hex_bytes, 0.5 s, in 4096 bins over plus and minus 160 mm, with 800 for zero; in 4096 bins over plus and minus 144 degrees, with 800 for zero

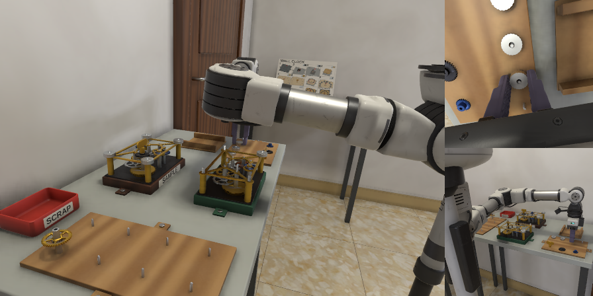R 71 269 860, -1 100 0, -97 -1 24, 24. Base. Camera 294, 2 33 94, 100 -6 0

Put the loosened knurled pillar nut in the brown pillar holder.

800802822800800800A55800800800
